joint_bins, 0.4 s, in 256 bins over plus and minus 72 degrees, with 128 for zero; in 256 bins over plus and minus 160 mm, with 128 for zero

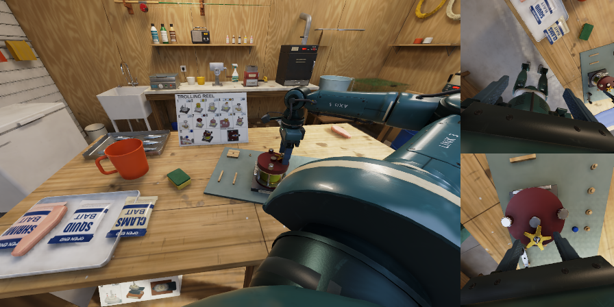R joints 60 114 -63 111 -79 86 -36, 256 -542 159, 0 1 -100, 57 -82 -1, 64. L joints 160 3 -121 63 -20 108 -130, 352 20 513, 0 0 -100, 0 -100 0, 110. Torso joints 448. Base. Head -47 35. Camera 89 -65 493, 55 -60 -57, -74 -68 0

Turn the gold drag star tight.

131 126 127 127 127 131 49 148 128 128 128 128 128 128 128 255 128 128 128 128 128 128
